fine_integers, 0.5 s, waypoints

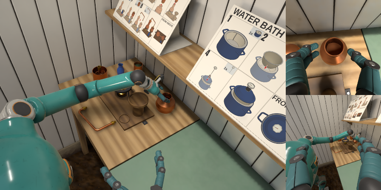R 311 -222 415, 21 98 -6, 97 -22 -10, 126, tips 0 -75 146, 12 74 147, -12 74 147. L 754 177 103, 66 -10 -74, -15 -99 0, 75, tips 0 46 145, 12 -46 146, -12 -46 146. Base. Camera 149 -467 966, 42 57 -71, 83 -55 5
31091,-22167,41492,-14575,-10551,-12566,12610,0,-7492,14557,1151,7366,14673,-1152,7366,14673,75394,17658,10258,28767,-2261,11031,7490,0,4593,14548,1152,-4596,14636,-1152,-4618,14637,0,0,0

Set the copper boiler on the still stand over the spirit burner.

31097,-22132,41543,-14668,-10482,-12484,12610,0,-7487,14559,1151,7360,14675,-1151,7360,14675,76806,17259,8692,28872,-2155,10993,6842,0,4498,14548,1151,-4184,14636,-1152,-4214,14637,-10,-3,1
